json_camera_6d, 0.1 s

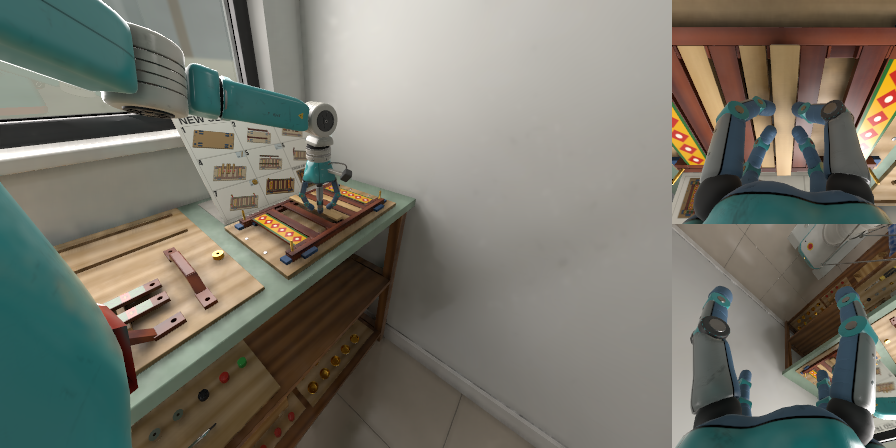R 291 -130 88, 0 85 53, -74 -35 57, 126, tips 0 -73 123, 72 0 123, 0 72 123, -72 0 123. L -42 -49 605, -1 85 53, 6 53 -85, 29, tips 0 21 122, 21 0 122, 0 -22 123, -22 0 122. Base. Head 42 32. Camera 331, 0 -85 -53
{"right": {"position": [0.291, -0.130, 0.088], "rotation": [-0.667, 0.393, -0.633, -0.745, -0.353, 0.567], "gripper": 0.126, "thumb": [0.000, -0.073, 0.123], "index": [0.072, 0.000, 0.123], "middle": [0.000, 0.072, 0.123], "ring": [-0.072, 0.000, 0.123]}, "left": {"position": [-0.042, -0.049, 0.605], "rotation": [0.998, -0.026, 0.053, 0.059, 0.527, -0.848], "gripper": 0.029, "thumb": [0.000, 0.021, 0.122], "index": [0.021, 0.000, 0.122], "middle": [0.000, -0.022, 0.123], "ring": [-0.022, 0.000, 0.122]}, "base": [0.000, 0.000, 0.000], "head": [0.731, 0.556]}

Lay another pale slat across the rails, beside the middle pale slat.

{"right": {"position": [0.291, -0.130, 0.089], "rotation": [-0.667, 0.394, -0.632, -0.745, -0.353, 0.567], "gripper": 0.126, "thumb": [0.000, -0.073, 0.123], "index": [0.072, 0.000, 0.123], "middle": [0.000, 0.072, 0.123], "ring": [-0.072, 0.000, 0.123]}, "left": {"position": [-0.043, -0.048, 0.606], "rotation": [0.998, -0.026, 0.054, 0.059, 0.527, -0.848], "gripper": 0.014, "thumb": [0.000, 0.014, 0.119], "index": [0.010, 0.000, 0.117], "middle": [0.000, -0.008, 0.117], "ring": [-0.009, 0.000, 0.117]}, "base": [0.000, 0.000, 0.000], "head": [0.730, 0.556]}
